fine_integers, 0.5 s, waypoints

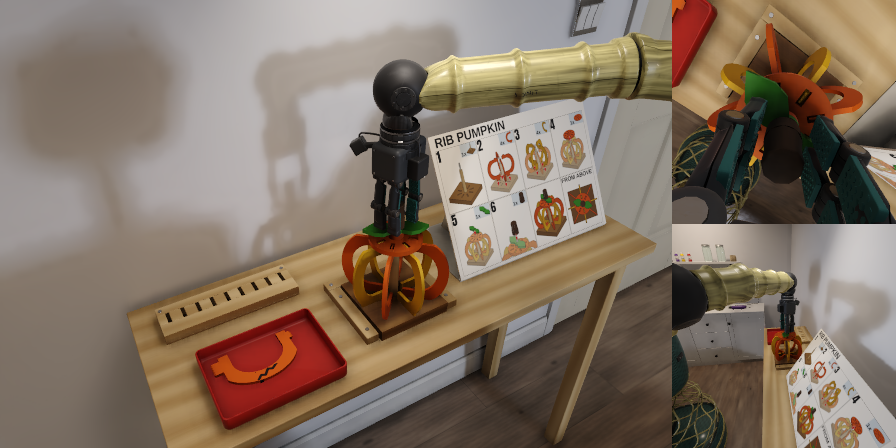R 778 -46 207, 0 0 -100, 25 -97 0, 41. Camera 194 457 730, 69 -44 -58, -56 -83 -3
77802,-4588,20667,-31172,-3893,52,4100

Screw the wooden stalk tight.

77821,-4516,20577,-24865,-19102,150,4101
